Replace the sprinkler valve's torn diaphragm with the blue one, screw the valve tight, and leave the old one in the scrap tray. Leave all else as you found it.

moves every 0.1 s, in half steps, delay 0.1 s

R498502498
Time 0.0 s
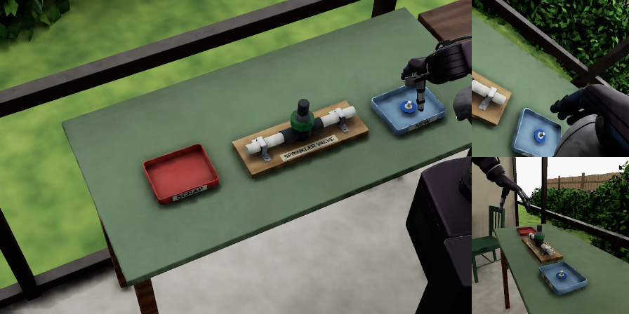C551 R594779522499600500482500598081t513490603i518589604m503590605r489590602l476588586e663714496

B500504504
B499515515
B498530530
R489502498 B497544544
B497554554
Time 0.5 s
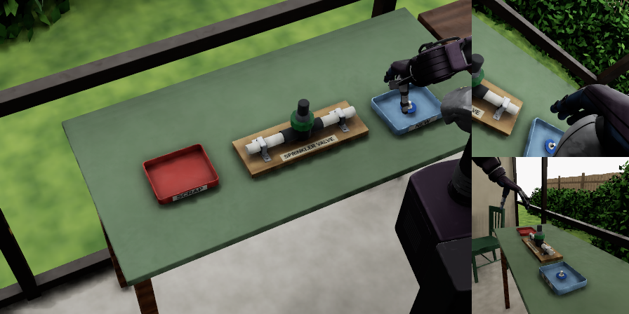C551 R580779519499600500476500597081t513490603i518589604m503590605r489590602l476588586e654714497

B496558559
B495559560
B495556558
B496550551
B497539540
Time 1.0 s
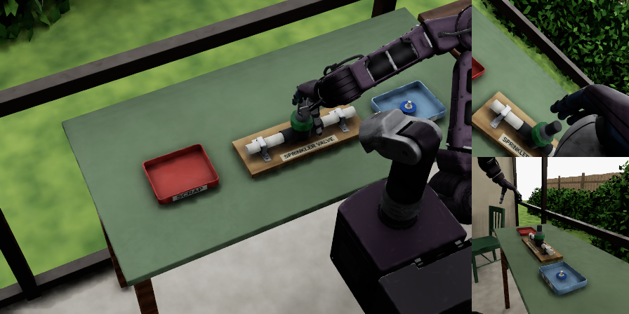C551 R529779502500600500456500590081t513490603i518589604m503590605r489590602l476588586e607714497

R504502501 B499525525
hold
hold
hold
hold
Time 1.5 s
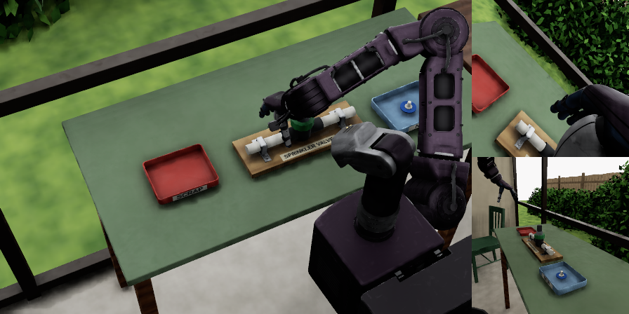C551 R516779495500600500451500587081t513490603i518589604m503590605r489590602l476588586e590714494

hold
hold
hold
R504506509500508500500
R510510521502516498500
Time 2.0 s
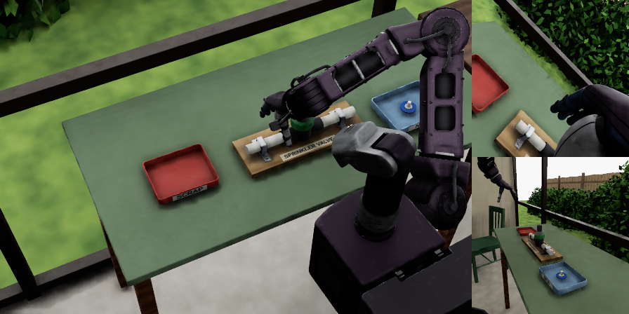C551 R516779495499600500451500587081t513490603i518589604m503590605r489590602l476588586e590714494

R516514534502528498500e495492493
R520516543500536500500e494484487
R523518549500540500500e492490491
R526520552500542500500e492500501
R526522552502542500500
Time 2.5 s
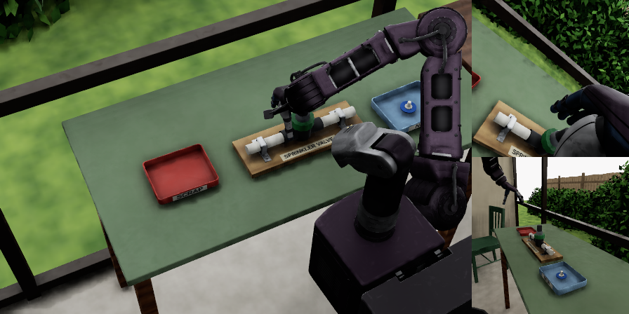C551 R521783505500600500476500597081t513490603i518589604m503590605r489590602l476588586e589713493

R526522552502542500500e486500501
R525520550502542500500e481492493
R523518551500542500500e481496497
R524518553500542500500e483506505
R526520552502542500500
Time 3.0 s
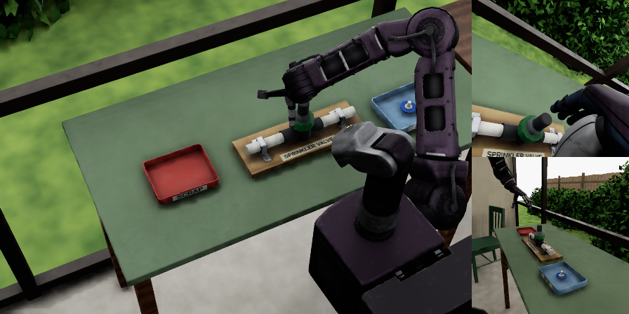C551 R527787518500600500512501599081t513490603i518589604m503590605r489590602l476588586e586713493

R526520552502542500500
R526522552502542500500
R523522551500542500500e480516512
R525522550500542498500e470506503
R523518551500540500500e470508503
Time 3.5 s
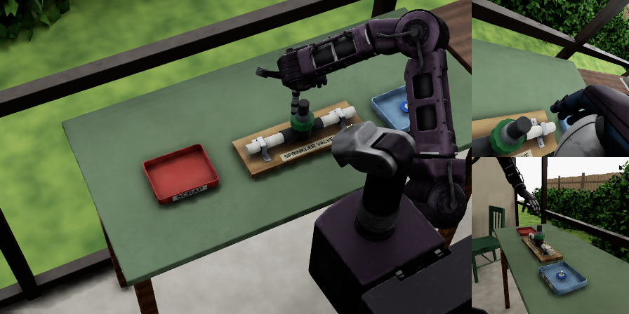C551 R533792530500600500543500590081t513490603i518589604m503590605r489590602l476588586e582717497

R523518547502538500500
R519516539502532500500
R513512528502522500500
R507506515502512500500
hold
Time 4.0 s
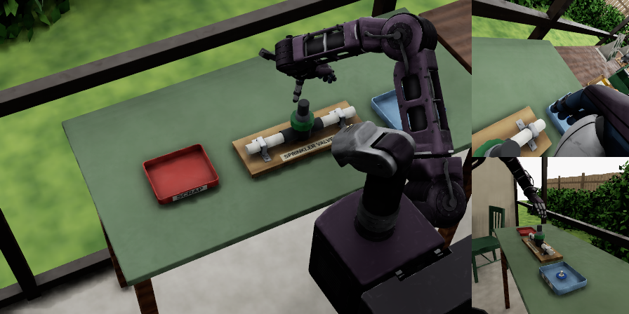C551 R538795541500600500567500574081t513490603i518589604m503590605r489590602l476588586e577720499

hold
R500500498500500500500
hold
R496512499t500505501i500495501m500495500r500495500l500497502
R488534502500502500500
R484564503500506500500r500496500l500497502
R483590505500510500500m500498500
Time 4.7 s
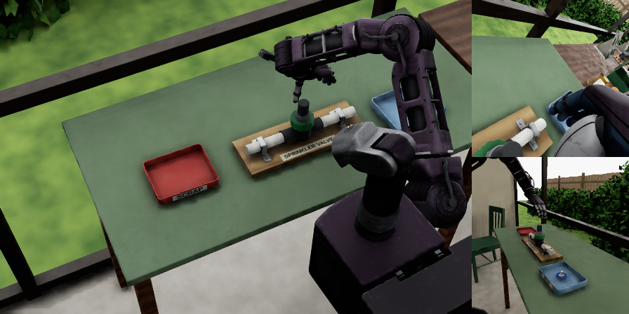C551 R538798542500600500569500572079t513493604i518585605m503586605r490586602l476586587e576722500

R488600502500512500500e455558522
R494594501500512500500e463556519
R498576498500510500500e477548516
R500558498
R500538498502504500500
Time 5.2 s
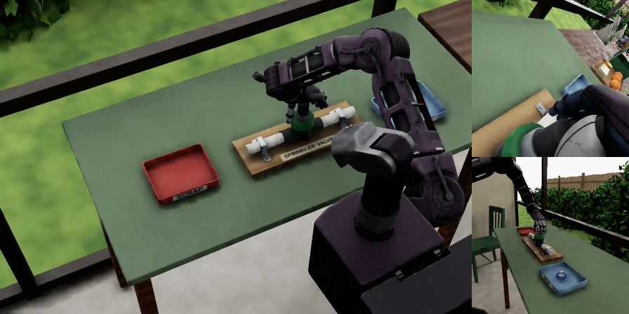C551 R535817543500600500575500566077t513495604i518584605m503584605r490585602l476584588e567735505

R500518498502502500500
hold
hold
Rt500513500i500488500m500488500r500488500l501491504
Rl501490504
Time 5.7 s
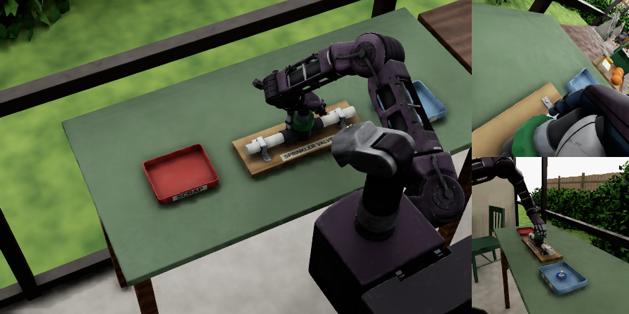C551 R535824543500600500577500564076t513495604i518584605m503584605r490584602l476584588e566738506

Rt500511500i500489500m500488500r500489500l500490503
Rt500502500i500501500m500496500r500495500l500494501
Rt500509500i500496500m500498499l500498500
Rt501526497i499487500m500494499
Rt503539490i499478498m500489498
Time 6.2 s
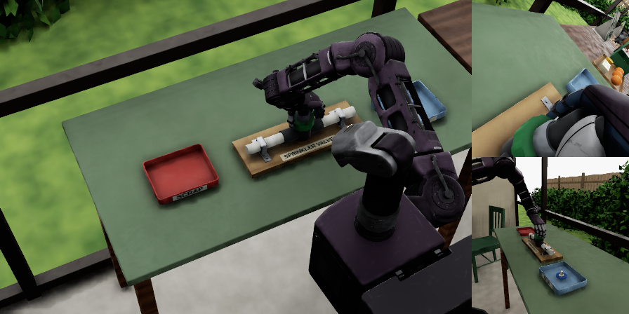C551 R535824543500600500577500564055t513507605i518574605m503574605r490571602l477572592e566738506

hold
Rt503538488i499475496m500485497r500496500l500497500
hold
Rm501484497l500497500
Rt503538488m501484498r500495499
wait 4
R501502496
hold
hold
R499502496500492500500
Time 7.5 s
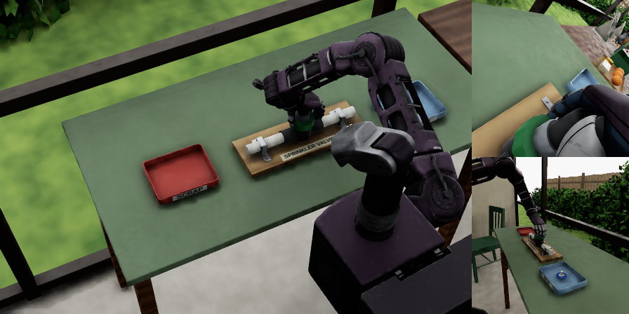C551 R535824543500600500576500565052t513509605i518573605m503574605r489567602l477568592e566738506

R499502496500484500500
R499502496500472500500
R500502498500462500500e529494505
R500502498498448500500e553504513
R498502500498434500500t497529493i501481498m502490498e579518520
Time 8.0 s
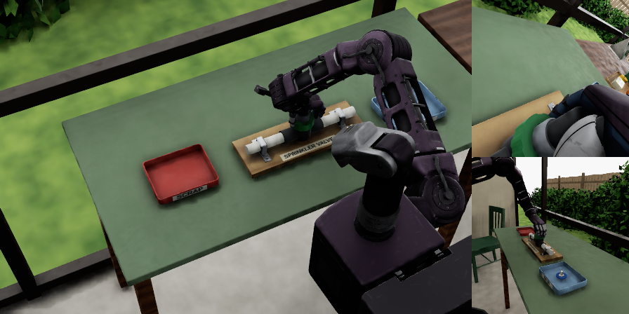C551 R536824543500600500562500579051t520510604i516574605m502573605r489566602l477568592e569737506

R498502500500410500500t496510499i501493500m501497500r501500500e612536524
R496502499500392502500t498499500i501501500m501502500r500502500l500501500e634554520
R496502499498382502500t498498500i501502500m500503500r500503500l500502500e650574511
R498502498498382500500i500501500l500502500e636574498
R500502500500384500500t495504500i501498500m502499500e614564488
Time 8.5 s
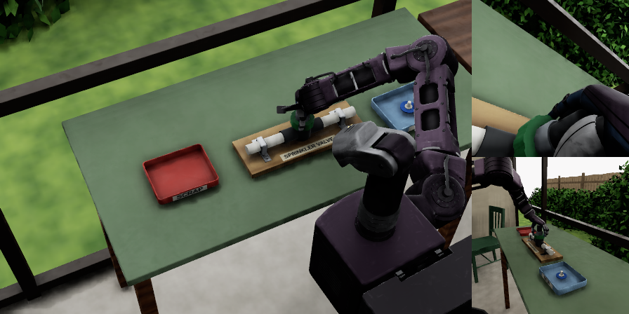C551 R535824543500600499485501599056t518507604i517576605m502575605r489569602l477570592e595747511

R502504498500386502500t495515499i501493501m502496500l500501500
R502504500500398502500t497529495i501486500m501492499r501498500
R502502502500412502500t500539489i500480499m500489499r501496500
R499502504498424500500t500534491i499483499m500490499r501495500e510514498
R497502505498426500500t499530493i499485499m501491499e512544500
